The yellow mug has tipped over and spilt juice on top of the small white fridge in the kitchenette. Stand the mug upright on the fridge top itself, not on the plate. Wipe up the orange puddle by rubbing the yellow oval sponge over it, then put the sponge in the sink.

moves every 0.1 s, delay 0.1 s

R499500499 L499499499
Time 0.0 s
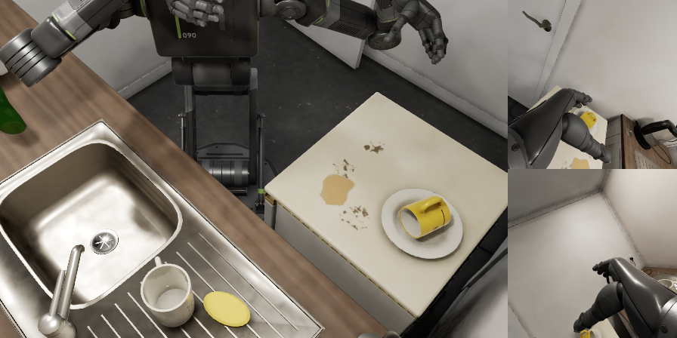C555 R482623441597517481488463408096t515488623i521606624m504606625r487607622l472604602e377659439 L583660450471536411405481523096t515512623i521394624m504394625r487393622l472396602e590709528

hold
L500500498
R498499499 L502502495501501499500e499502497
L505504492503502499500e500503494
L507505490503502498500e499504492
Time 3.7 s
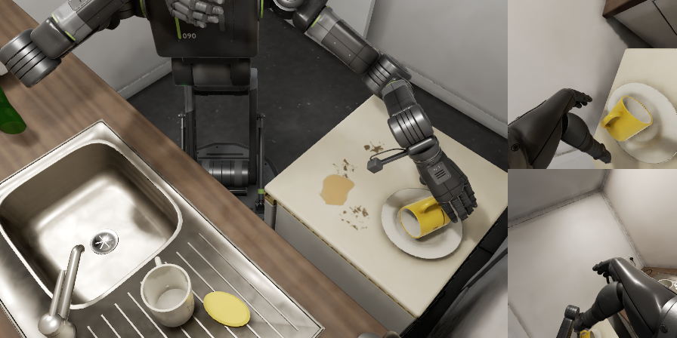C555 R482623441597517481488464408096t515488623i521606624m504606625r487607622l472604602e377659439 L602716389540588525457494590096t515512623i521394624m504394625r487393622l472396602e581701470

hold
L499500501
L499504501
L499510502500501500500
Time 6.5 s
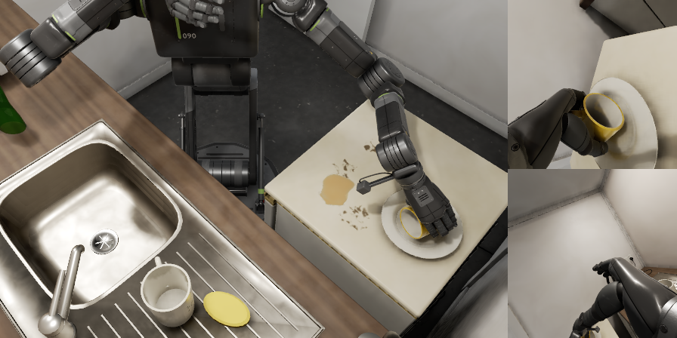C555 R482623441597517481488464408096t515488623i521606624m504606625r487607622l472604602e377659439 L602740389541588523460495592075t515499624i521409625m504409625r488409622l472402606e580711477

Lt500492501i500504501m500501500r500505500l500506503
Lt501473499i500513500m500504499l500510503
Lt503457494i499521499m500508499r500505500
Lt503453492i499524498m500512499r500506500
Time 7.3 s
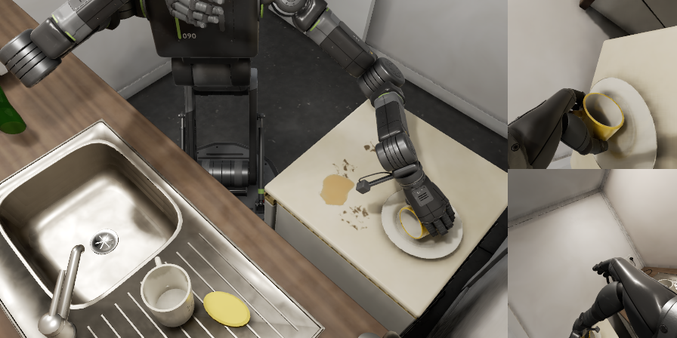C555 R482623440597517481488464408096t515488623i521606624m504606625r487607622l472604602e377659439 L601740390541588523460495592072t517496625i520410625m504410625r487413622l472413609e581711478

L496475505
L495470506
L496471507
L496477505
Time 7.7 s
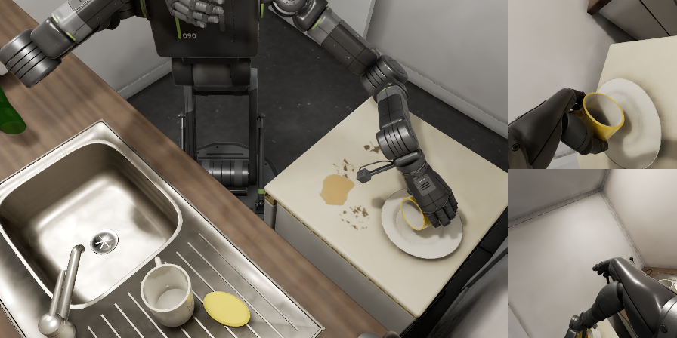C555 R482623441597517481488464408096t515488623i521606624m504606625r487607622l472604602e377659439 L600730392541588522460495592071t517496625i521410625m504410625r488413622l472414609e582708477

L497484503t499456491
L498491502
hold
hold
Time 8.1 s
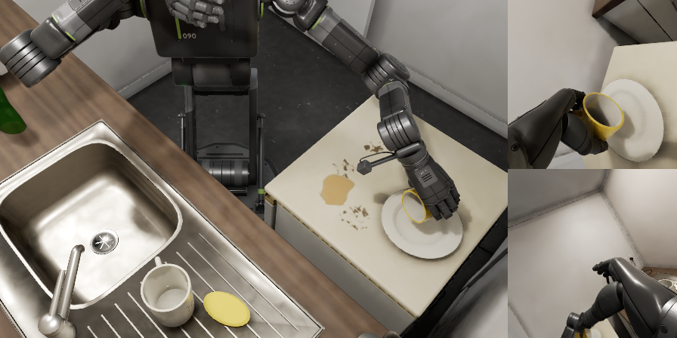C555 R482623440597517481488464408096t515488623i521606624m504606625r487607622l472604602e377659439 L599725393541588523460495592072t516496625i521410625m504410625r488412622l472414609e583706477

hold
hold
L498497502
L498496502
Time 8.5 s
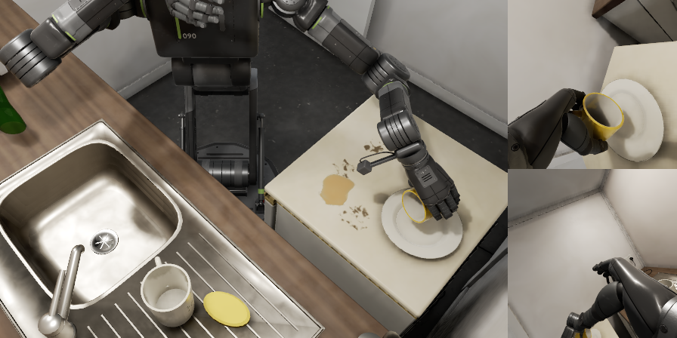C555 R482623441597517481488464408096t515488623i521606624m504606625r487607622l472604602e377659439 L599725393541588523460495592072t516496625i521410625m504410625r488412622l472414609e583706477

hold
hold
hold
L499497503499500501500
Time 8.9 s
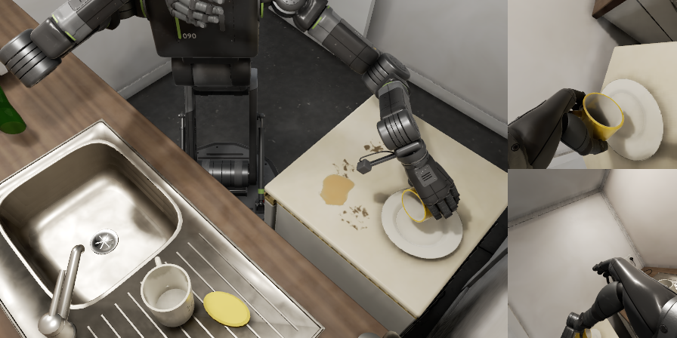C555 R482623441597517481488464408096t515488623i521606624m504606625r487607622l472604602e377659439 L599725393541588523460495592072t516496625i521410625m504410625r488412622l472414609e583706477

L499497507497499504500
L501499512494498507500
L502500516492497510500
L502500519490496513500e514499530
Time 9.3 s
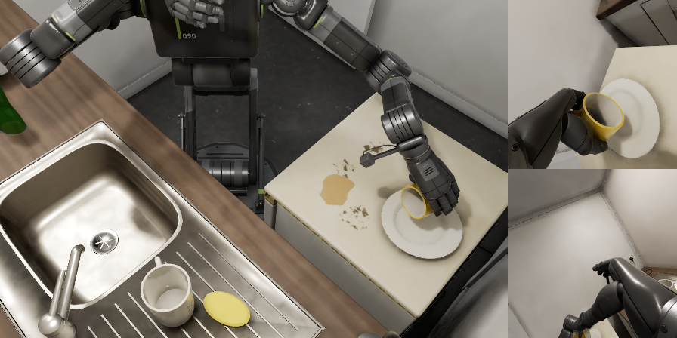C555 R482623440597517481488464408096t515488623i521606624m504606625r487607622l472604602e377659439 L599725396534592518459497591072t516496625i521410625m504410625r488412622l472414609e585707481

L502500521489495515500t499456492
L502500522488495515500
L502500522488495515500
L502500522489495515500
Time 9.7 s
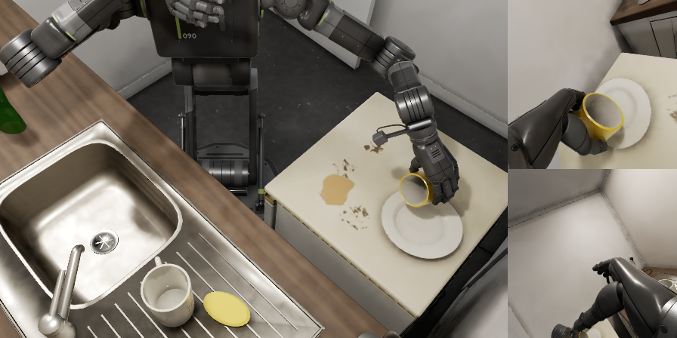C555 R482623441597517481488463408096t515488623i521606624m504606625r487607622l472604602e377659439 L600727404513599503453503588072t515496625i521410625m504410625r488412622l472414609e590707495

L502500522489495515500
L502501522488495515500
L503501522488495515500
L504501522488495515500
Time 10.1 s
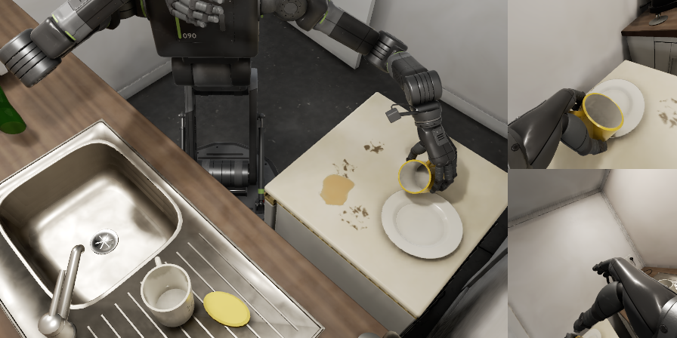C555 R482623441597517481488463408096t515488623i521606624m504606625r487607622l472604602e377659439 L600728412491599486445506584072t514496625i521410625m504410625r488412622l472414609e589713509

L503501522489495514500
L503503522489495514500
L502503522489495515500
L502503522488495515500
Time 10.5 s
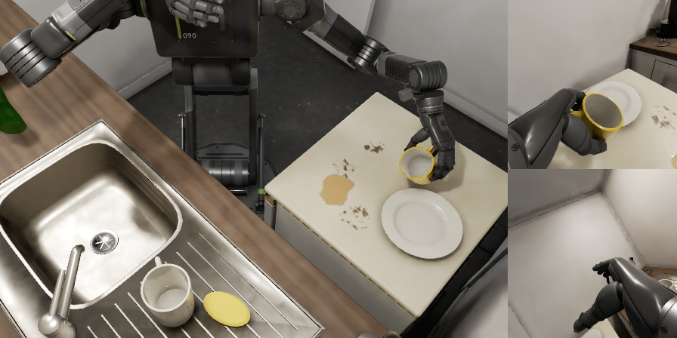C555 R482623441597517481488463408096t515488623i521606624m504606625r487607622l472604602e377659439 L601729421472591468438508578072t514496625i521410625m504410625r488412622l472414609e581725519

L502503522488495515500t502456492r500507500
L502503521489495515500
L502503521489495515500
L501504521489495515500
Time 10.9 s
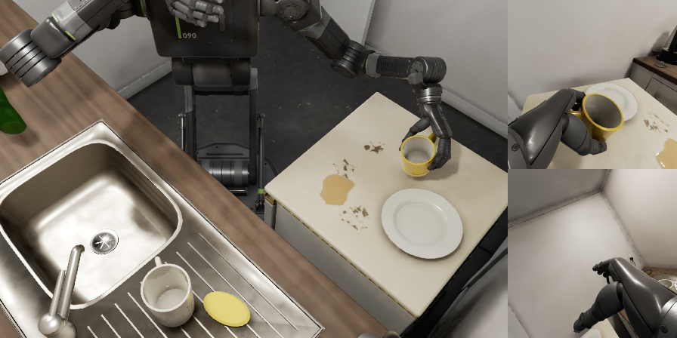C555 R482623441597517481488463408096t515488623i521606624m504606625r487607622l472604602e377659439 L602730430456575451430506572072t514496625i521410625m504410625r487412622l472414609e570735526

L501505521489495514500
L501507519489496513500t503456492
L501509517490496512500
L500512512493497510500
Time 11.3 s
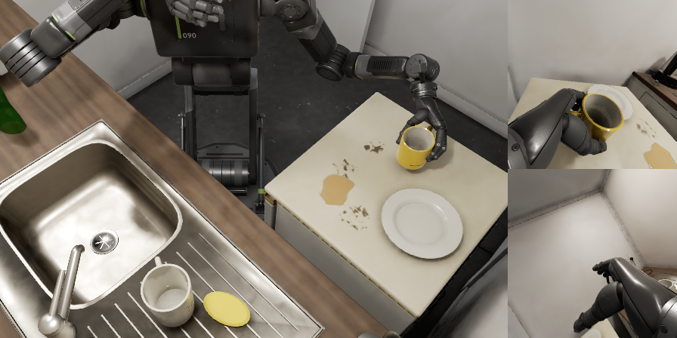C555 R482623441597517481488463408096t515488623i521606624m504606625r487607622l472604602e377659439 L602733438446556437425503566072t514496625i521410625m504410625r487412622l472414609e558742530

L499515507496498506500
L499515503
L499513501
L499508500t504456492
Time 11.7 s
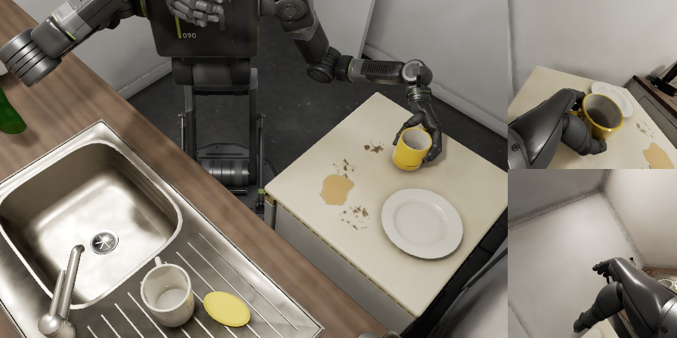C555 R482623441597517481488463408096t515488623i521606624m504606625r487607622l472604602e377659439 L602739441444548432423501564072t514496625i521410625m504410625r487412622l472414609e552745531

L499504499500500500500
hold
hold
hold
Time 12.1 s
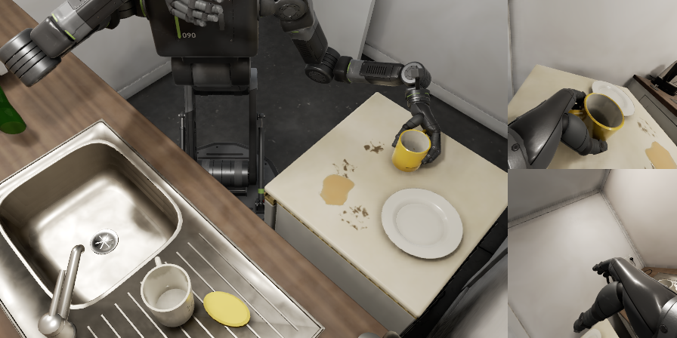C555 R481622441597517481488463408096t515488623i521606624m504606625r487607622l472604602e377659439 L602740441445548432423502564072t515496625i521410625m504410625r487412622l472414609e551745531

Lt502466496i499520499m500510499r500505500
Lt500488500i500507500m500503500r500502500
Lt500501500i500499500m500499500r500499500
Lr500498500l500498500
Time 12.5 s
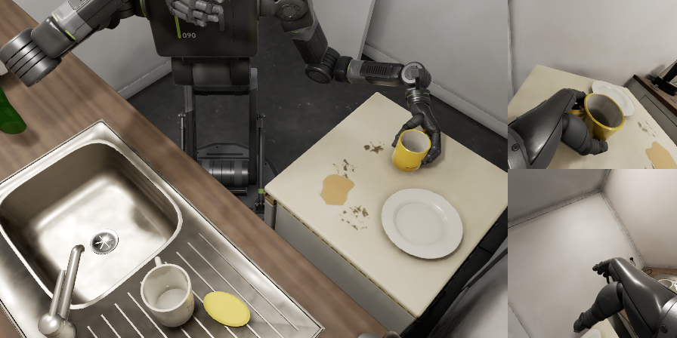C555 R482623441597517481488463408096t515488623i521606624m504606625r487607622l472604602e377659439 L602740440445548432423502564073t516498625i522409625m504410625r487412622l472414609e551745531

Lt500501500i500498500m500498500r500498500
Lt499501500i500498500m500497500r500497500l500497500
Lt499505500i500494500m500494500r500493500l500495499
Lt499510499i500491500m500490500r500490500l500488495
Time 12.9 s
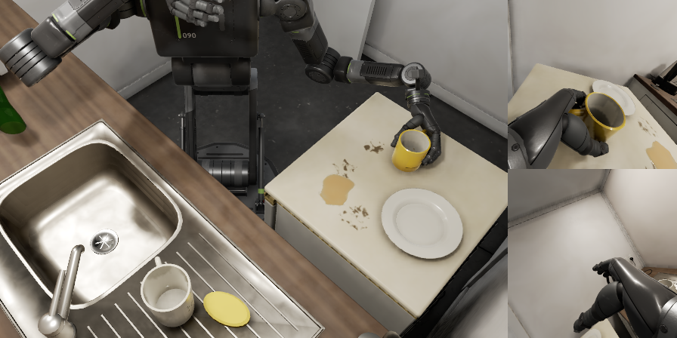C555 R482622441597517481488463408096t515488623i521606624m504606625r487607622l472604602e377659439 L602741441444548432423501564079t516500624i522407625m504407625r487409622l472410609e551746531

Li499494501r500490500l500489495
Lt500504500i499496500
hold
hold
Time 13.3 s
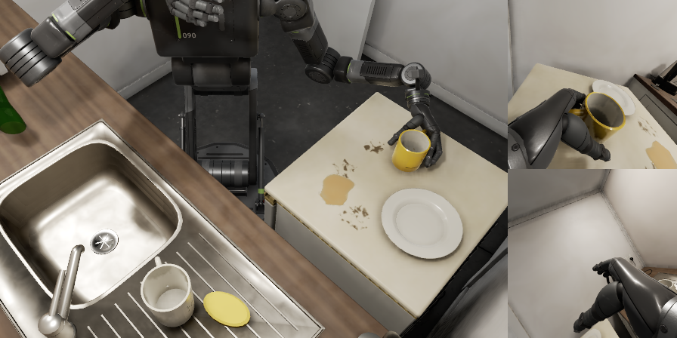C555 R482622441597517481488463408096t515488623i521606624m504606625r487607622l472604602e377659439 L602741440444548432423501564096t515510624i521399626m504398625r487398622l472400605e551746531

L500499500
L502496503
L505491507t500503499i500497499m500497500r500496500l500497498
L510483514t500504499i500496499m500496500l500496498
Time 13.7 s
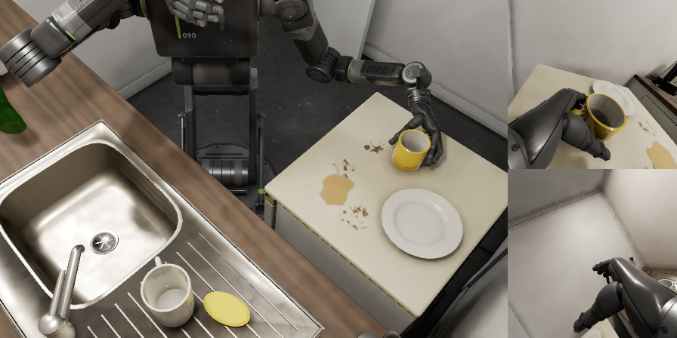C555 R482623441597517481488463408096t515488623i521606624m504606625r487607622l472604602e377659439 L603740441444548432423501564096t515509624i521398625m504397625r487397622l472399604e551745531

L515476520
L519469525r500499500
L520464526
L518464523
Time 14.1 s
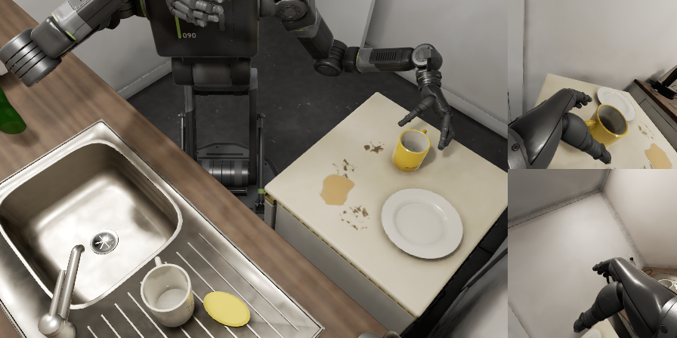C555 R482622441597517481488463408096t515488623i521606624m504606625r487607622l472604602e377659439 L610730451444548432423501564096t515512623i521394624m504394625r487393622l472396602e557742535

L513467517
L508475510
L504484505
L501491502
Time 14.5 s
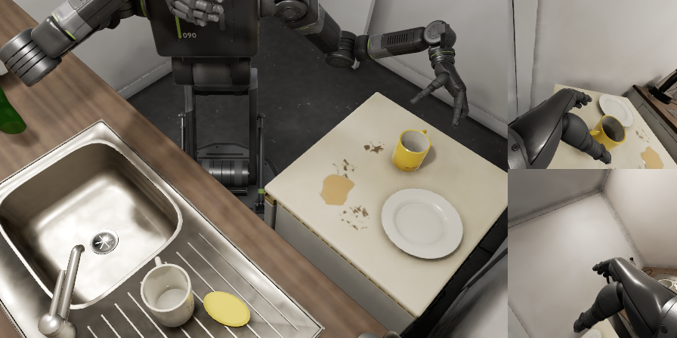C555 R482622441597517481488463408096t515488623i521606624m504606625r487607622l472604602e377659439 L616718457444548432423501564096t515513623i521394624m504394625r487393622l472396602e564736538

L500496500
hold
hold
hold
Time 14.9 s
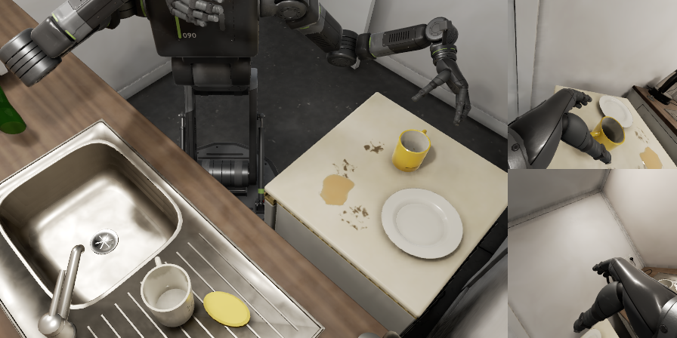C555 R482622441597517481488463408096t515488623i521606624m504606625r487607622l472604602e377659439 L616716458444548432423501564096t515513623i521394624m504394625r487393622l472396602e566735538

hold
L499500498
L499500497
hold
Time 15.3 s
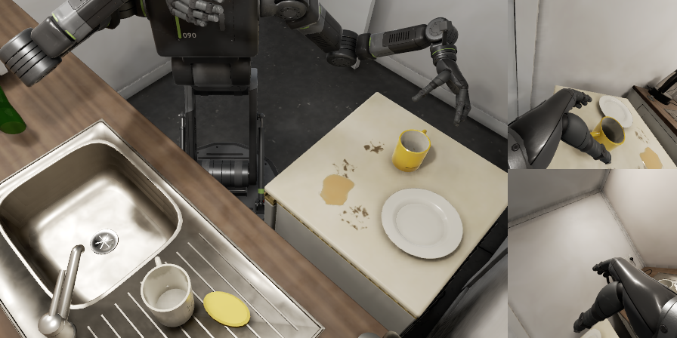C555 R482622441597517481488463408096t515488623i521606624m504606625r487607622l472604602e377659439 L616717458444548432423501564096t515513623i521394624m504394625r487393622l472396602e566735538

hold
hold
L495499496500501500500
L490498491500501499500t500497501i500504501m500503500r500503500l500502501
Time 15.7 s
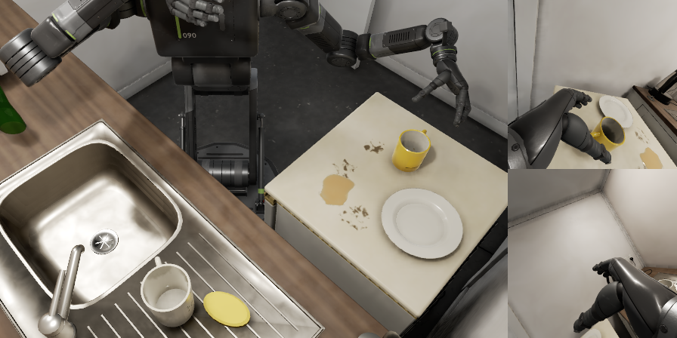C555 R482622441597517481488463408096t515488623i521606624m504606625r487607622l472604602e377659439 L616717457444548432423501564096t515513623i521394624m504394625r487393622l472396602e566735538

L483497484500502498500t500496501i500506502m500501500r500504500
L476495477500503497500t500487503i500509502m500503500
L467494469501504497500t500498501i500501501e496507488
L462493463500504496500i500498500m500502500e496507486
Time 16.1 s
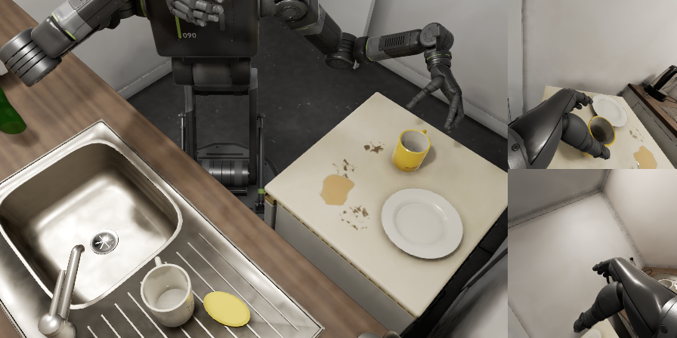C555 R482622441597517481488463408096t515488623i521606624m504606625r487607622l472604602e377659439 L608716450443549434425503567091t515505625i521402626m504396625r487397622l473400605e565736536

L459493460500504495500l499498499
L458493460501504496500
L458493460500505496500t500501500
L459493459500506496500
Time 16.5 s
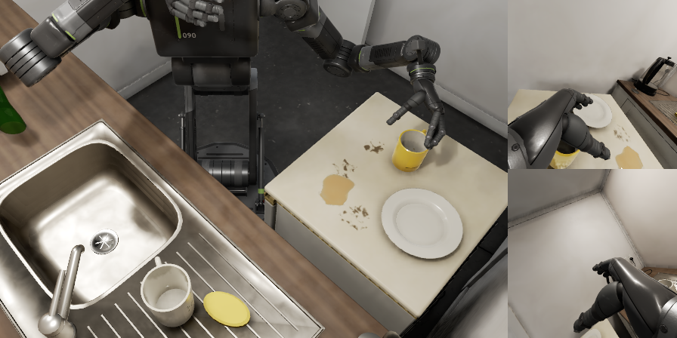C555 R482622441597517481488463408096t515488623i521606624m504606625r487607622l472604602e377659439 L591713433442554438430507571094t515508624i521400626m504397625r487397622l472400604e564738530

L461492458500506496500
L462492457499506496500
L463492457499507496500
L463493457499507496500
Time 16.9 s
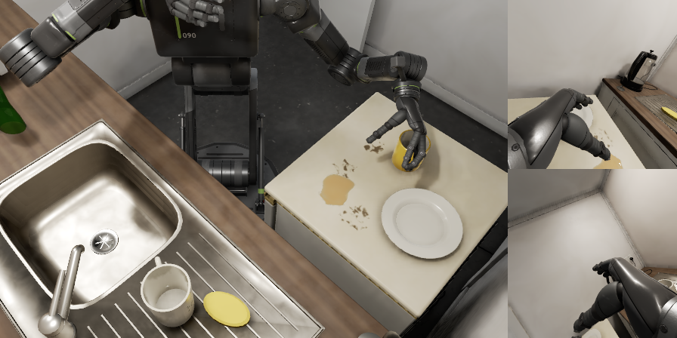C555 R482623441597517481488463408096t515488623i521606624m504606625r487607622l472604602e377659439 L575711416440557443438511577095t515508624i521400626m504397625r487397622l472400604e568737520

L464493457499507497500
L464493456499507497500e503493459
L465492456499508497500e501492457
L466493456499509497500e499490456
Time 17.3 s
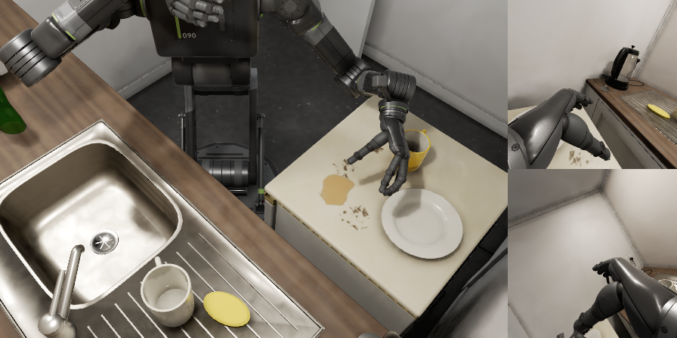C555 R482622441597517481488463408096t515488623i521606624m504606625r487607622l472604602e377659439 L560708397437559450447515584095t515508624i521400626m504397625r487397622l472400604e571734505

L466494456500509496500e496489455
L466495456500509496500
L464495456500509496500
L464496457500509497500
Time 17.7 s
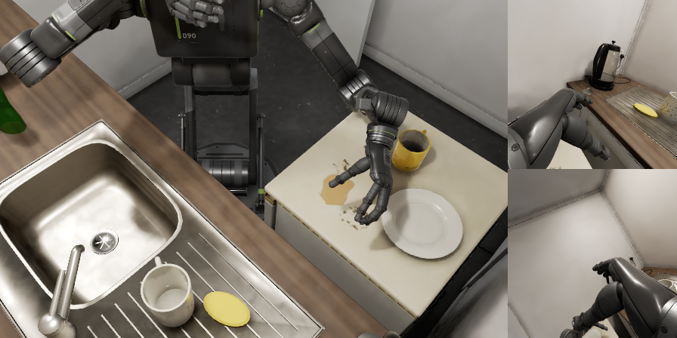C555 R482623441597517481488464408096t515488623i521606624m504606625r487607622l472604602e377659439 L545706379434563459460517590095t515508624i521400626m504397625r487397622l472400604e570729486

L463497458501509496500
L461499459501509495500
L459500461501509494500
L458501463502509493500
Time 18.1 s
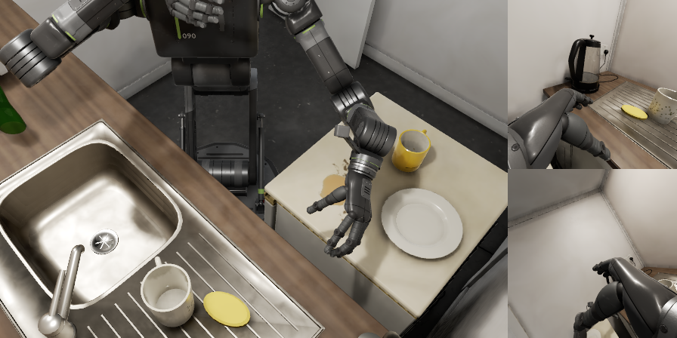C555 R482623440597517481488464408096t515488623i521606624m504606625r487607622l472604602e377659439 L529706361433568469474518595095t515508624i521400626m504397625r487397622l472400604e562722467

L456503466502508492500
L453505468502508492500
L451507470502507491500
L451507473502506490500
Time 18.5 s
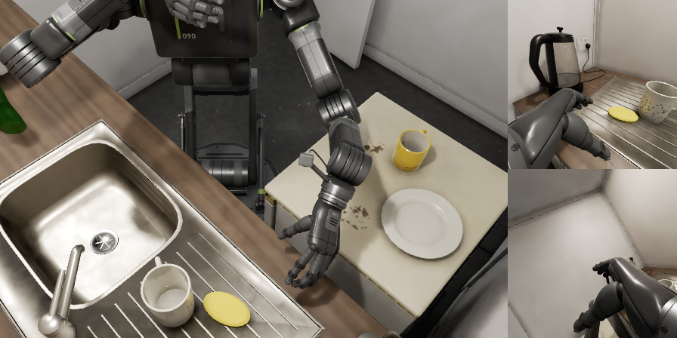C555 R482623440597517481488464408096t515488623i521606624m504606625r487607622l472604602e377659439 L511708347438576480488516598095t515508624i521400626m504397625r487397622l472400604e550713451

L448509476502505489500
L450510479502505489500
L456509483501504490500
L463507487501503492500
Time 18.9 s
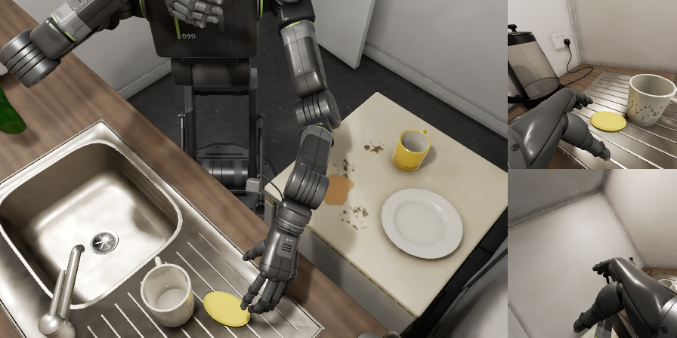C555 R481623440597517481488464408096t515488623i521606624m504606625r487607622l472604602e377659439 L489713336451586487499514599095t515508624i521400626m504397625r487397622l472400604e531700439

L474505492501502494500
L484502496500501496500
L494501499
hold
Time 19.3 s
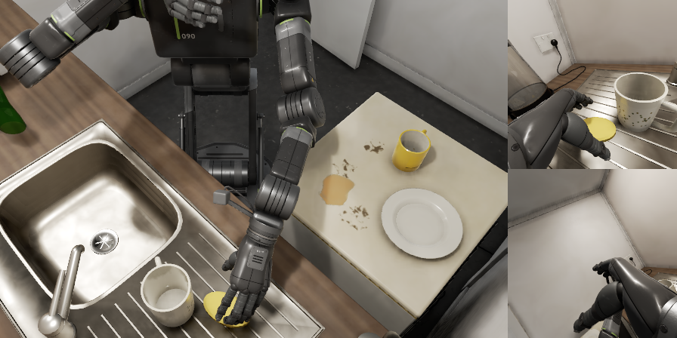C555 R481623441597517481488464408096t515488623i521606624m504606625r487607622l472604602e377659439 L482715333456589489502513599095t515508624i521400626m504397625r487397622l472400604e524696436

L500499501
hold
hold
L500501500
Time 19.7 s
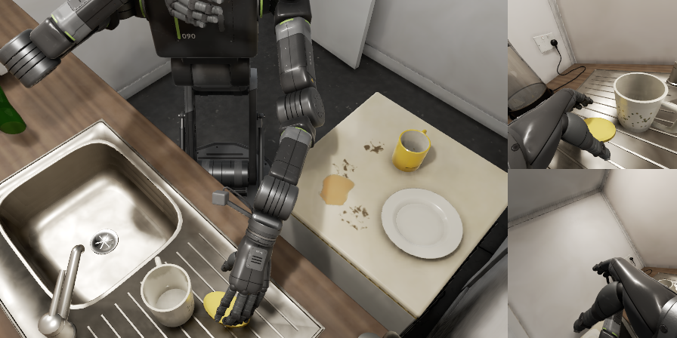C555 R481623441597517481488464408096t515488623i521606624m504606625r487607622l472604602e377659439 L482716333456589489502514599095t515508624i521400626m504397625r487397622l472400604e524695436

L500505499
L499509497500501500500
L499514495
L499517494500501500500
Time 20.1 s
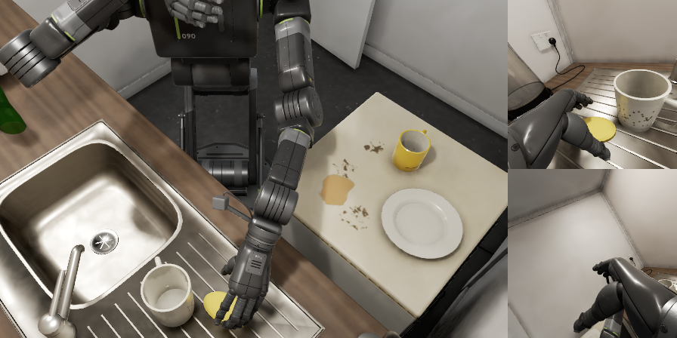C555 R481623441597517481488464408096t515488623i521606624m504606625r487607622l472604602e377659439 L481720331456589489503514599095t515508624i521400626m504397625r487397622l472400604e522694436

L499519495500501500500
L500516497
L500512499
L500508501
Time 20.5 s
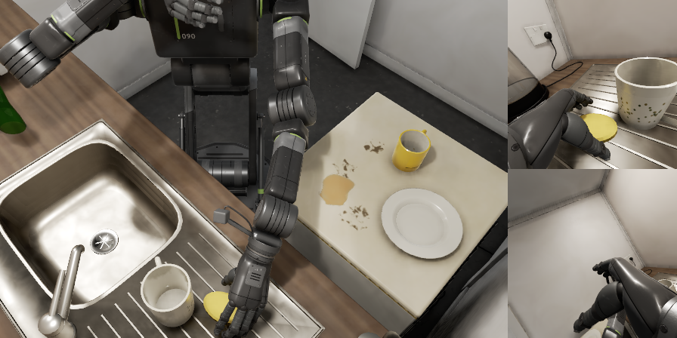C555 R481623440597517481488464408096t515488623i521606624m504606625r487607622l472604602e377659439 L481727329456589490504513599095t515508624i521400626m504397625r487397622l472400604e519692435

L500504501
hold
hold
hold
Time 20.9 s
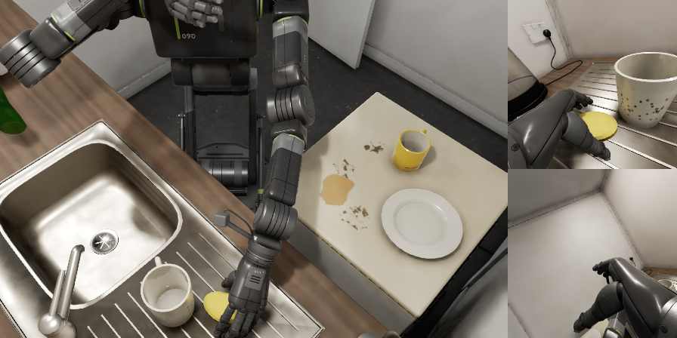C555 R481623441597517481488464408096t515488623i521606624m504606625r487607622l472604602e377659439 L481728329456589490504513599095t515509624i521400626m504397625r487397622l472400604e518692435

Lt500495500i500501499m500505500r500505500l500505502
Lt500489500i500507499m500511500r500511500l500510504
Lt500489500i500507499m500512500r500511500l500511504
Lm500512500r500511500l500511502
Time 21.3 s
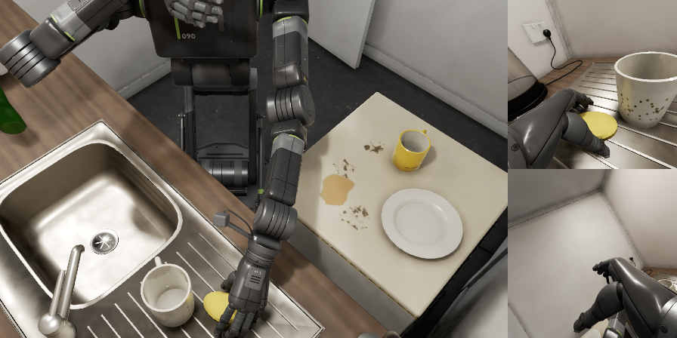C555 R481623441597517481488464408096t515488623i521606624m504606625r487607622l472604602e377659439 L481728329456589490504513599083t516503626i521406627m504405625r487405622l473409609e518692435

Lt499493499i500507499m500512500r500511500l499502500
Lt499489500i500511500m500511500r500511500l499499499
Lt499488500i500512500m500505500r500505500l499496498
Lt499490500i500505500m500504500r500504500l499496498
